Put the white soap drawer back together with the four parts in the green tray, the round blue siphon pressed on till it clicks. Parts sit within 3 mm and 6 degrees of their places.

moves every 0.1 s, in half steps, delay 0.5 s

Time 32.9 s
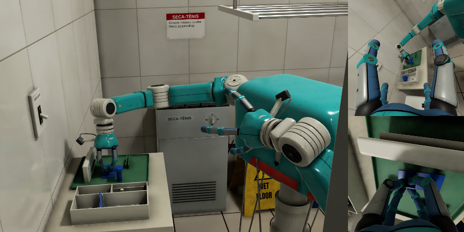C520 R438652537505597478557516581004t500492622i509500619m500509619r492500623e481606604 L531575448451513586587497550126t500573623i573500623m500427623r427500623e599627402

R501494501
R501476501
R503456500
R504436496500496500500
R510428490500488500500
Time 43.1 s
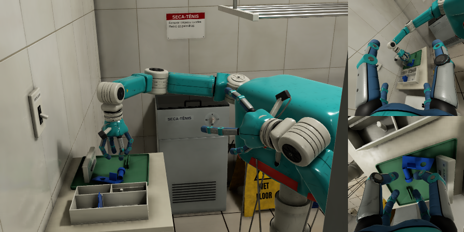C520 R449633527504600500450501586046t500470623i530500623m500530623r470500623e479586590 L531575448451513586587497550126t500573623i573500623m500427623r427500623e599627402

R500502537473520490500
R500502537473520490500
R500500537473520490500
R500500534476518490500
R502500527480514492500
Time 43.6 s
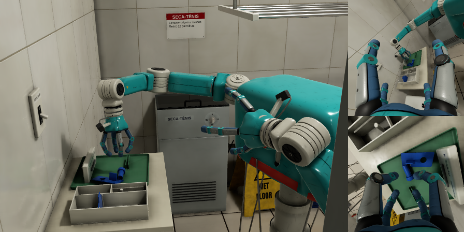C520 R449634533508598482463520591046t500470623i530500623m500530623r470500623e480589604 L531575448451513586587497550126t500573623i573500623m500427623r427500623e599627402

R502500518487510496500
R500498508493504499500
hold
R501496501500500500500
hold
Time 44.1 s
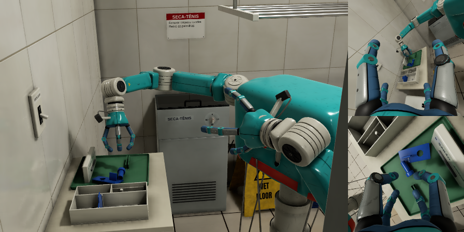C520 R448634542510590457483544588046t500470623i530500623m500530623r470500623e486592622 L531575448451513586587497550126t500573623i573500623m500427623r427500623e599627402

R503500500t500504500i497500500m500496500r503500500
R501514496i496500500m500495500r504500500
R503528491t500504500i496500500m500495500r504500500
R504544487t500503500i496500500r504500500
R505556483i497500499m500497499r503500499
R505554480500500503500t500506498i492500497m500491497r508500497
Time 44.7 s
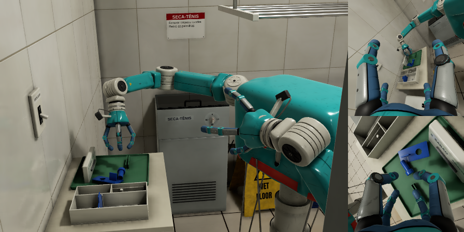C520 R448634544510587451488550586046t500470623i530500623m500530623r470500623e488593626 L531575448451513586587497550126t500573623i573500623m500427623r427500623e599627402

R504546482t500501500i499500500m500498500r501500500
R504534484t500504498i494500498m500493498r506500498
R503522489t500498501i503500502m500504502r498500502
R503510491
hold
